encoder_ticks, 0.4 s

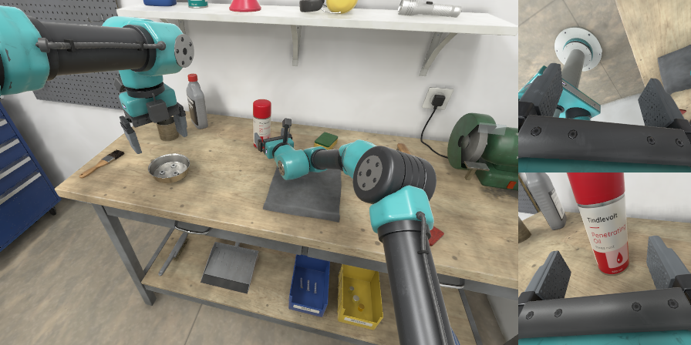R joints -3 63 65 151 35 4, 922 -30 95, 94 35 0, 35 -94 0, 94. L joints -19 18 92 -19 77 64, 568 225 304, 0 -1 -100, 64 -77 1, 94. Camera 56 1 613, 78 1 -62, 1 -100 0
2012,2767,2791,3767,2442,2089,94,1834,2255,3092,1830,2925,2775,94

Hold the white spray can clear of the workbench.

1995,2881,2522,3636,2305,2248,94,1834,2255,3092,1830,2925,2775,94
